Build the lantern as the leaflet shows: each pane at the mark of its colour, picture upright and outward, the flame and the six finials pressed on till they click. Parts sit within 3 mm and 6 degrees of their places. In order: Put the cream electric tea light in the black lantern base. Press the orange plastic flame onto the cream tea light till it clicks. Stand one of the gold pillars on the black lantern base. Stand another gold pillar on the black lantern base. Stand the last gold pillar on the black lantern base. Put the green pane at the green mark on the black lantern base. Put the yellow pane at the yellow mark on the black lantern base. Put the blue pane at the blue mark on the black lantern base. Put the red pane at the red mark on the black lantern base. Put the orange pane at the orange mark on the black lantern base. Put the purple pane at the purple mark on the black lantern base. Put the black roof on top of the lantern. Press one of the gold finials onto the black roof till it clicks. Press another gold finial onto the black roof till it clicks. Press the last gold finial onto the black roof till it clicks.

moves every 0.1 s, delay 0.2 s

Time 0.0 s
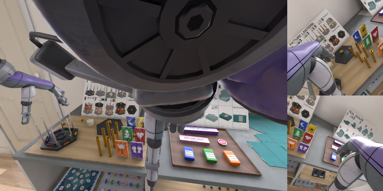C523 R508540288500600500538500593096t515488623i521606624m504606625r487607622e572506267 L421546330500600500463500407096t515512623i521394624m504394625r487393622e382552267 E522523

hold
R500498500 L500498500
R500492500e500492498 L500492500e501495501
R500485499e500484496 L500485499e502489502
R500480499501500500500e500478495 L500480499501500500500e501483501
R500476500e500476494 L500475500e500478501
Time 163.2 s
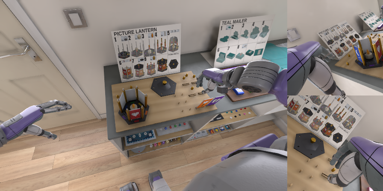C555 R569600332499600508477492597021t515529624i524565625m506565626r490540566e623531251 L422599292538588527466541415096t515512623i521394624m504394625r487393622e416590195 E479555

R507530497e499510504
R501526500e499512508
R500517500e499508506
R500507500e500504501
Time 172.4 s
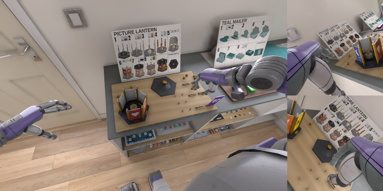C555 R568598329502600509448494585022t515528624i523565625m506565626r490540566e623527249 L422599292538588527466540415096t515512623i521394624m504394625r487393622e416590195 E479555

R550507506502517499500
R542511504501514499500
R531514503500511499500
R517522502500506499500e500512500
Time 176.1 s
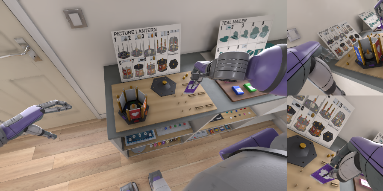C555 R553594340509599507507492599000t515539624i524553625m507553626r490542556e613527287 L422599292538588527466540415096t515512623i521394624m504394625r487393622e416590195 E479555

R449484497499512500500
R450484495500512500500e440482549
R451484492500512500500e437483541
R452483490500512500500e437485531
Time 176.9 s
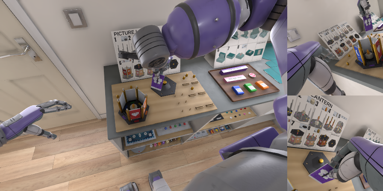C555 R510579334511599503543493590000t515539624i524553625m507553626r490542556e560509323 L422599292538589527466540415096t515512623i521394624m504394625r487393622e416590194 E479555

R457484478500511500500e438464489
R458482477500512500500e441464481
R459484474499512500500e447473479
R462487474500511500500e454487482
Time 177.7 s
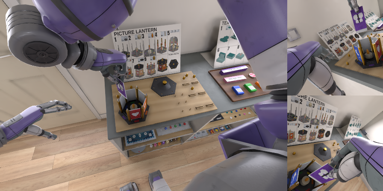C555 R475568315512599499570492571000t515539624i524553625m507553626r490542556e516492312 L422599292538588527466540415096t515512623i521394624m504394625r487393622e416590195 E479555

R499543499
R500544500e493537509
R500543500e497543510
R500540500e498539507
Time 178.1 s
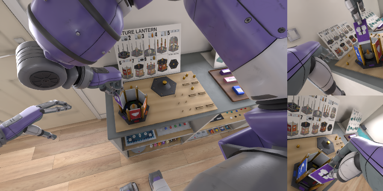C555 R473583313511599499572492569000t515539624i524553625m507553626r490542556e511500314 L422599292538588527466540415096t515512623i521394624m504394625r487393622e416590194 E479555

R500533500e499534505
R501524500e500526504
R501517500500500500500t502516494i498494498m498490495r500501500e500516501
R500511500
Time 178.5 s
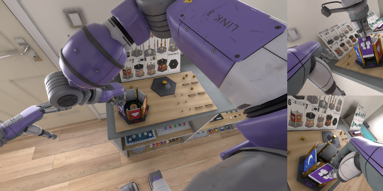C555 R473601313512599499572492569000t515539624i524553625m507553626r490542556e510520317 L422599292538588527466540415096t515512623i521394624m504394625r487393622e416590195 E479555

hold
hold
hold
R500500500
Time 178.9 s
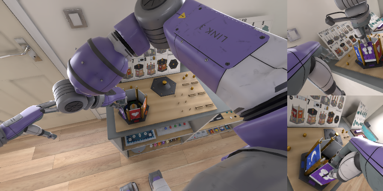C555 R473606313512599499572492569000t515539624i523554625m506552626r490543556e509523317 L422599292538588527466540415096t515512623i521394624m504394625r487393622e416590195 E479555

hold
R501500501500499500500
R502501502500498500500
R504502503499496501500
R506503505499494501500
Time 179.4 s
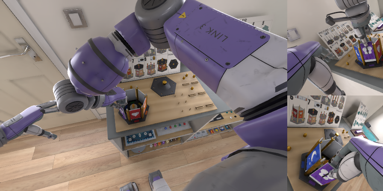C555 R474606314511599499571492570000t515539624i523554625m506552626r490543556e510523318 L422599292538588527466540415096t515512623i521394624m504394625r487393622e416590195 E479555

R505503505499494500500
R503503503
R501504502500499500500
R500506500
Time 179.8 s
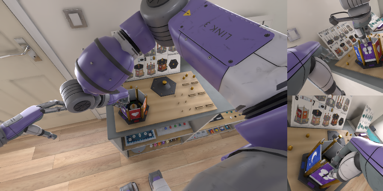C555 R476607315511599499565494576000t515539624i523554625m506552626r490543556e512522319 L421599292538588527466540415096t515512623i521394624m504394625r487393622e416590195 E479555

R500508500
R500508500
R500507500499500501500t500516494m499491495
R501506500498500502500
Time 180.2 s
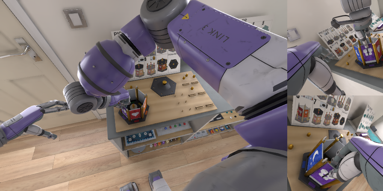C555 R476610316511599499565494576000t515539624i523554625m506552626r490543556e512524319 L422599292538588527466540415096t515512623i521394624m504394625r487393622e416590195 E479555

R501504501
hold
hold
Rt500512496i499495498m499493497
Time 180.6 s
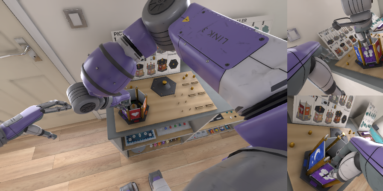C555 R476612316509600497565496576000t515539624i523554625m506552625r490543556e513525319 L422599292538588527466540415096t515512623i521394624m504394625r487393622e416590195 E479555

Rt500504499i500498499m500498499
Rt500499500i500501500m500501500
Rt500499500i500501500m500501500
Rt500498500i500502500m500502500
Rt500498500i500503500m500502500
Rt500495500i500506500m500507500r500499502
Rt500490500i500511500m500513500r500499505
Rt500486500i500514500m500516500r500497507
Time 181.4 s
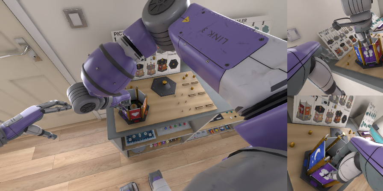C555 R476612316509600497565496576006t515535625i523557625m506555626r490543556e513525319 L422599292538588527466540415096t515512623i521394624m504394625r487393622e416590195 E479555

Rt500490500r500498507
Rr500499505
Rr500500503
hold
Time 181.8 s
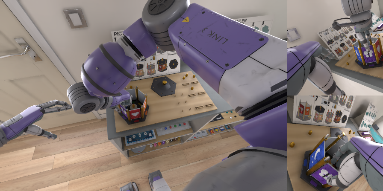C555 R476612316509600497565496576034t515522625i523571625m506571626r490540563e513525319 L422599292538588527466540415096t515512623i521394624m504394625r487393622e416590195 E479555

Rr500500501
R500499500
R500493500
R500484500
R500470500
R501460501
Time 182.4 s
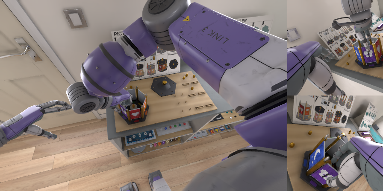C555 R476610316509600497565496576035t515521625i523572625m506572626r490540566e514523319 L422599292538588527466540415096t515512623i521394624m504394625r487393622e416590195 E479555

R506463505
R513472512500500501500
R522490521500501501500
R530505529500502501500
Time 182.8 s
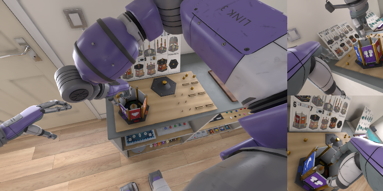C555 R477596317509600497565496576035t515521625i523572625m506572626r490540566e518514320 L422599292538588527466541415096t515512623i521394624m504394625r487393622e416590195 E479555

R534515533500502501500
R537518534501502502500
R536518534
R536518534501502501500
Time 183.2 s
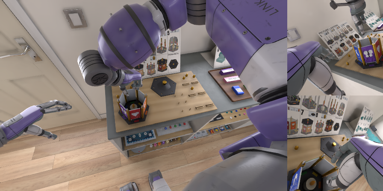C555 R489596328507600497567498574035t515522625i523572625m506572626r490540566e532513324 L422599292538588527466541415096t515512623i521394624m504394625r487393622e416590195 E479555

R536518535501502502500
R536518534501502502500e537514500
R536518533501502501500e538521498
R537518534502502501500e536522496
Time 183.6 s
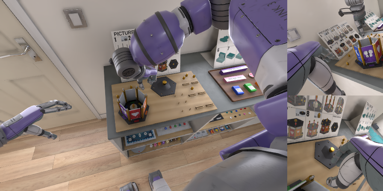C555 R507605346504600498569499572035t515522625i523572625m506572626r490540566e552518325 L422599292538588527466541415096t515512623i521394624m504394625r487393622e416590195 E479555

R537517535502502502500
R534517533e525514494
R530515529501501501500e521516494
R524514523501502501500
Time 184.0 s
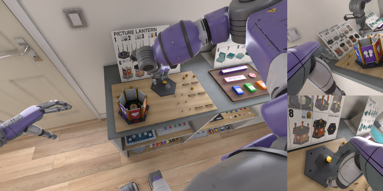C555 R523613361501600499571500570035t515522625i523572625m506572626r490540566e566526323 L422599292538588527466540415096t515512623i521394624m504394625r487393622e416590195 E479555

R515517515501501501500
R506520507501500501500
R502519502
R500513500
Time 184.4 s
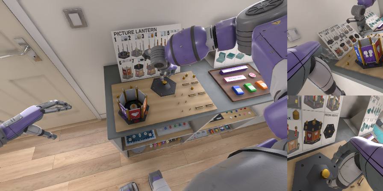C555 R532620369500600499572500569035t515522625i523572625m506572626r490540566e568531322 L422599292538588527466540415096t515512623i521394624m504394625r487393622e416590195 E479555

R500507499
hold
hold
R499500500
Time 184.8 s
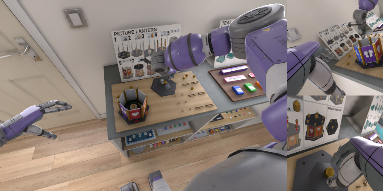C555 R532625369500600500572500569035t515522625i523572625m506572626r490540566e568533322 L422599292538588527466540415096t515512623i521394624m504394625r487393622e416590195 E479555

R499501500
R500506501
R500512501
R499512500
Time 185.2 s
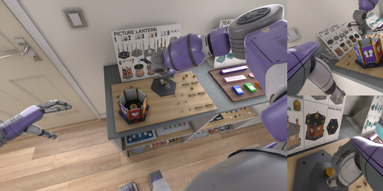C555 R532626369500600500572500569035t515522625i523572625m506572626r490540566e567534322 L422599292538588527466540415096t515512623i521394624m504394625r487393622e416590195 E479555

R500509500
R500504500
R500501500
hold
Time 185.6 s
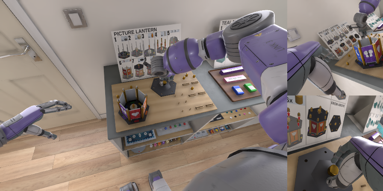C555 R532630370500600500572500569035t515522625i523572625m506572626r490540566e566537322 L422599292538588527466540415096t515512623i521394624m504394625r487393622e416590195 E479555

hold
Rt500506500i500495500m500494500
hold
Rt500506500i500495500m500494500
Rt500505500i500495500m500494500
Rt500505500i500495500m500494500
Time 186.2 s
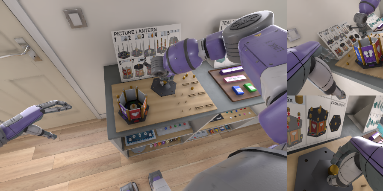C555 R532630370500600500572500569025t515527625i523567625m506566626r490540566e566536322 L422599292538588527466540415096t515512623i521394624m504394625r487393622e416590195 E479555

Rt500500499i500495500m500494500
Rt500500499i500497500m500499499
Rt501513497i499495499m500494497r500500499
Rt502525492i499491497m499490495r500500497
Rt504533487i498487495m499486493
Rt503531488m499485493r500500497
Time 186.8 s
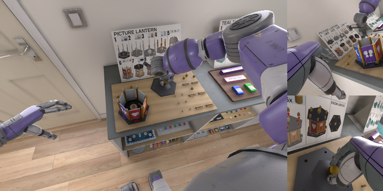C555 R532630370500600500572500569019t515528624i524562626m506562626r490540566e566536322 L422599292538588527466540415096t515512623i521394624m504394625r487393622e416590195 E479555

Ri498486494r500500497
hold
Rr500500497
hold
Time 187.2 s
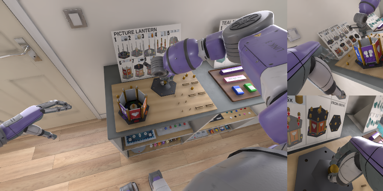C555 R532630370500600500572500569016t515531624i524562625m506562625r490540561e566537322 L422599292538588527466540415096t515512623i521394624m504394625r487393622e416590195 E479555

R500495500i497486495r500501497
R500487500
R500474500
R500459500r500501498
